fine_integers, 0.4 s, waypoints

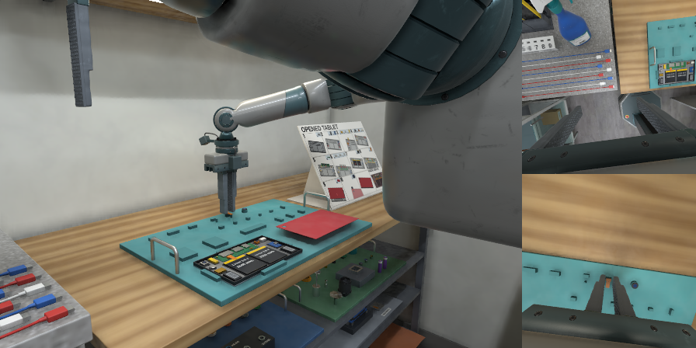R 710 -204 37, 0 0 -100, -3 -100 0, 18. L 439 366 350, 0 0 -100, 0 -100 0, 128. Base. Camera -35 497 345, 65 -74 -20, -75 -66 0
70953,-20363,3716,-31413,414,-1,1800,43882,36636,34955,31413,17,-26,12800,0,0,0

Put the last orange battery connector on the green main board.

70914,-20279,3323,-31427,422,-49,1800,43909,36627,34940,31422,16,-14,12800,18,7,2
